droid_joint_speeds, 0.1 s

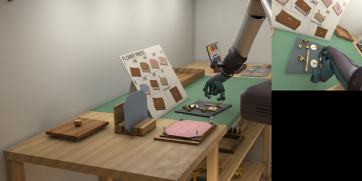R joints 44 62 7 76 50 18 -74, 596 -339 50, 0 7 -100, 98 -20 -2, 28, tips 16 17 107, 16 77 107, 6 44 74, -10 40 66, -21 39 59. Torso joints 790. Base. Camera -477 1111 505, 72 -66 -22, -68 -73 -4

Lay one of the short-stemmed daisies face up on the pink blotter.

[0.03, 0.10, 0.05, -0.13, -0.07, 0.03, -0.15, 0.70, 0.000, 0.000, 0.000, 0.000, 0.000, 0.000, 0.000, 0.000, 0.000, 0.000, 0.000, 0.000, 0.000, 0.000, 0.000, 0.000, 0.000, 0.000, 0.00]
